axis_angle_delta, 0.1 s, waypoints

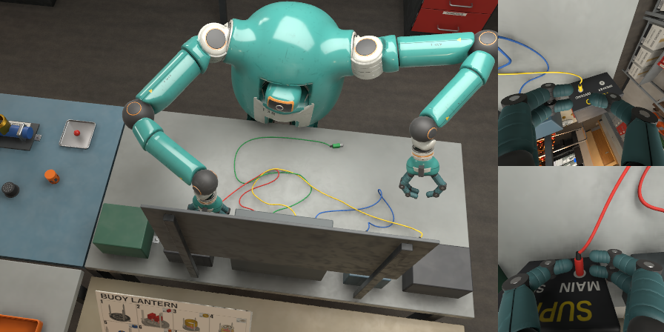R 507 -193 40, 7 -2 -100, 3 100 -1, 22, tips 0 -20 130, 12 19 130, -12 19 131. L 392 449 140, 48 25 -84, 13 93 34, 20, tips 0 19 130, 12 -18 131, -12 -18 131. Base. Camera 1007 9 1469, -44 -6 -90, -13 99 -1

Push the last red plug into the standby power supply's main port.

right position: -0.3 0.4 1.3; rotation: -0.20 0.73 -0.66 0.6; gripper: 2.3; thumb: 0.0 0.0 0.0; middle: 0.0 0.3 0.0
left position: 0.1 0.0 -0.1; gripper: 2.1; thumb: 0.0 0.1 0.0; index: 0.0 -0.1 0.0; middle: 0.0 -0.1 0.0
base: 0.0 0.0 -0.1
